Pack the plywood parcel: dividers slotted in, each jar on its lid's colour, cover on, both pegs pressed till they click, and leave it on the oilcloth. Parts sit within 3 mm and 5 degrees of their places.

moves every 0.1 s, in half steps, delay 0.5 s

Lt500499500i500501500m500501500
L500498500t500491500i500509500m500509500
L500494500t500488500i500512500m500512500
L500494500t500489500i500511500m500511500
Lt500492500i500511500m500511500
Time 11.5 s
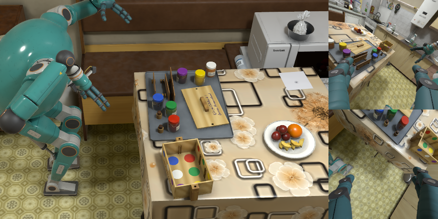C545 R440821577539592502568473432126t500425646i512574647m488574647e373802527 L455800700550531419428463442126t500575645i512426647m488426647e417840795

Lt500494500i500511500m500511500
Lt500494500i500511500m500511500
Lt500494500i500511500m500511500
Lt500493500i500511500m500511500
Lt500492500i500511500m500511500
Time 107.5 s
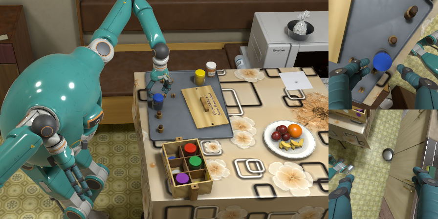C545 R444796457536592486536473411126t500425646i512574647m488574647e370784432 L507854629498600498418497444060t500539646i512462647m488462647e474765689

L502522499
L500526500
L500522500
L500514500
hold
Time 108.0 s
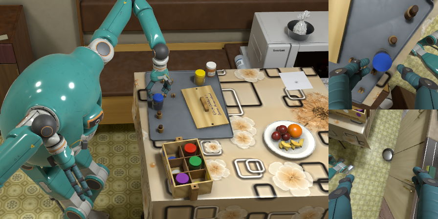C545 R444796457536592486536473411126t500425646i512574647m488574647e370783432 L507854629498600498418497443060t500539646i512462647m488462647e474766689

hold
Lt500496500i500504500m500504500
Lt500495500i500505500m500505500
Lt500495500i500505500m500505500
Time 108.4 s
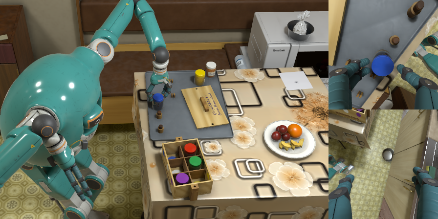C545 R444796457536592486536473411126t500425646i512574647m488574647e370784432 L507860629498600498418497444060t500539646i512462647m488462647e477767689

Lt500495500i500505500m500505500
Lt500495500i500505500m500506500
Lt500495500i500505500m500506500
Lt500499500i500505500m500501500
Lt500495499i500504499m500505499
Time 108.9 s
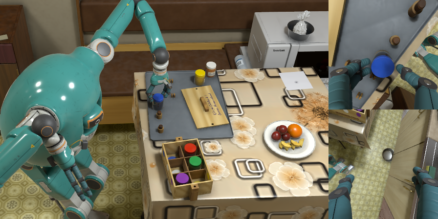C545 R444796457536592486536473411126t500425646i512574647m488574647e370784432 L507860629498600498418497443053t500536646i512465647m488466647e477767689

Lt500484495i500511497m500513496
Lt500474491i500518495m500520494
L499496498t500472490i500520494m500522493
L500482500i500521494
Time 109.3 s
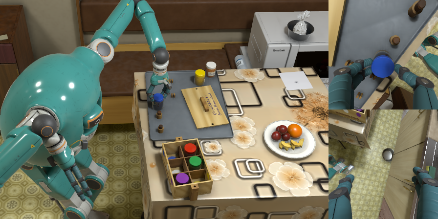C545 R444796457536592486536473411126t500425646i512574647m488574647e370784432 L507860629498600498418497443046t500532646i512470647m488469647e477767689

L500470500m500522493
L500468500
L500472500
L500482500
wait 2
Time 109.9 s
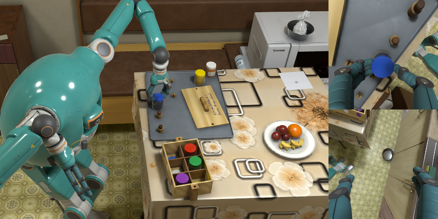C545 R444796457536592486536473411126t500425646i512574647m488574647e370784432 L507857629498600498418497443042t500530645i512471646m488471646e475766689

L500476500
L500450497e482494504
L503428488500508500500
L506420475500516500500
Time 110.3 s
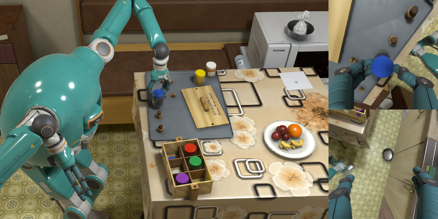C545 R444796457536592486536473411126t500425646i512574647m488574647e370784432 L507853629498600498418497443042t500530645i512471646m488471646e474765689

L507430461500524500500
L511446446500532500500
L517464431500536500500
L518478417500536500500
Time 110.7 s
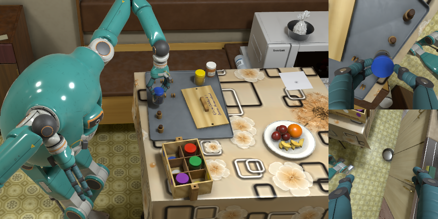C545 R444796457536592486536473411126t500425646i512574647m488574647e370784432 L507844628498600498416497445042t500530645i512471646m488471646e471764690

L519490405500536500500
L522498399500536500500e608538420
L522498396500536500500e599532409
L520498397500536500500e585530402
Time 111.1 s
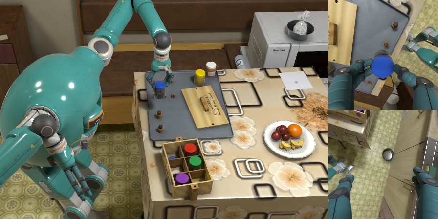C545 R444796457536592486536473411126t500425646i512574647m488574647e370784432 L509832618498600498407498462042t500530645i512471646m488471646e482767686

L520498397499536498500e571524400
L520498397499536498500e559516397
L520498397500536500500
L520498397499536498500
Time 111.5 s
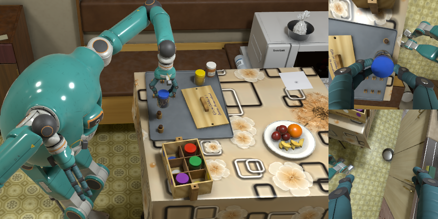C545 R444796457536592486536472411126t500425646i512574647m488574647e370784432 L514831597497600499401497489042t500530645i512471646m488471646e505776669

L520500403499536498500
L519500408499536498500
L516506421499532498500
L513514436499526498500
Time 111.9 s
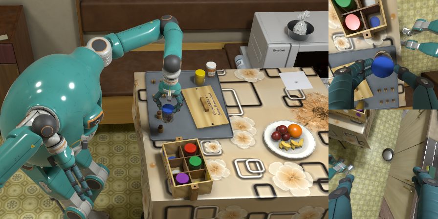C545 R444796457536592486536472411126t500425646i512574647m488574647e370783432 L519830571497600500402497520042t500530645i512471646m488471646e519780645

L507522464498518501500
L503526488498512501500
L501522502499506498500
L500514503
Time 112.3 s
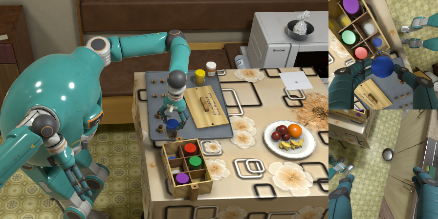C545 R444796457536592486536473411126t500425646i512574647m488574647e370783432 L523832551498600501411498545042t500530645i512471646m488471646e524783625

L498506501
L500502500
L500498500
hold
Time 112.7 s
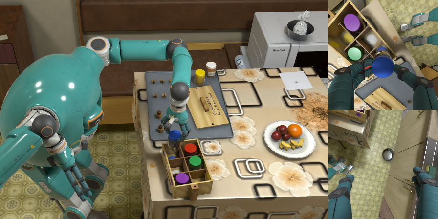C545 R444796457536592486536473411126t500425646i512574647m488574647e370784432 L524837546498600501416497554042t500530645i512471646m488471646e524786620

hold
hold
L499512498
L499530498
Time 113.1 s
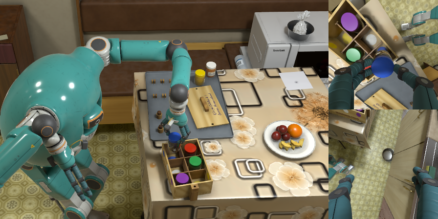C545 R444796457536592486536473411126t500425646i512574647m488574647e370784432 L524838546498600501416498554042t500530645i512471646m488471646e524787621

L500548500e500520500
L500556500e500524503
L498556501e500528503
L498550501e499526498
L500534500e499518498
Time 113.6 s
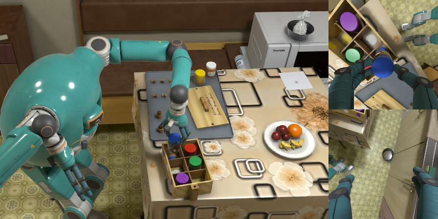C545 R444796457536592486536473411126t500425646i512574647m488574647e370784432 L524843546498600501416498554042t500530645i512471646m488471646e524789621

L499520498e499510498
L500516500
L500514500t500480494i500516496m500517496
L500508500t500493499i500506499m500506499
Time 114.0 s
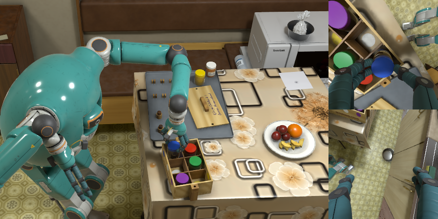C545 R444796457536592486536473411126t500425646i512574647m488574647e370784432 L524854546498600501416498554042t500530645i512471646m488471646e524795621

Lt500501500i500499500m500499500
L500490500t500502500i500498500m500498500
L500482500t500502500i500498500m500498500
L500478500
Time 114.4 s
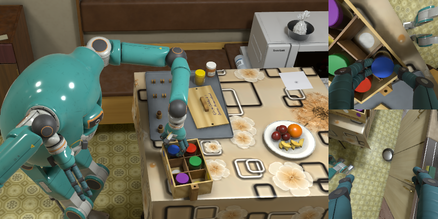C545 R444796457536592486536473411126t500425646i512574647m488574647e370783432 L524859546498600501416498554042t500530645i512471646m488471647e524797621

L498482501i500499500m500499500
Lt500501500
L500498500
hold
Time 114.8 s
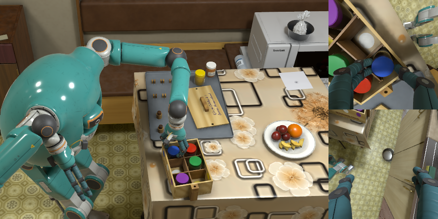C545 R444796457536592486536473411126t500425646i512574647m488574647e370783432 L524856546499600501416498554047t500533645i512468647m488468647e524796621

hold
L501476502500498500500
L503456510500494500500t500504500i500496500m500496500
L511458540500482500500t500506500i500494500m500494500
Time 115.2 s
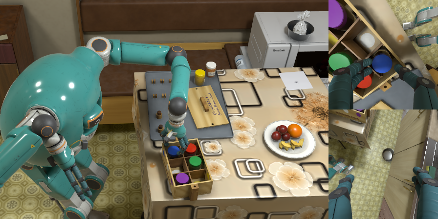C545 R444796457536592486536473411126t500425646i512574647m488574647e370783432 L524855546498600501416498554049t500533645i512468647m488468647e524795621

L519472572500470500500
L525484595501466502500
L529494604501466502500
L530500606500464500500
L528502606500464500500
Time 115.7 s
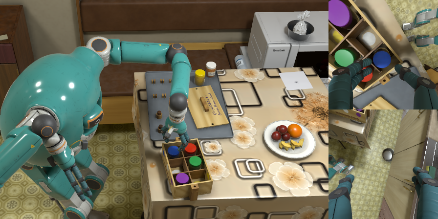C545 R444796456536592486536473411126t500425646i512574647m488574647e370783432 L525847552499600500411499546057t500538645i512464647m488464647e524791625

L528500606500466500500e458478589
L529500604501466502500e455472582
L529500604501466502500
L530500606500466500500
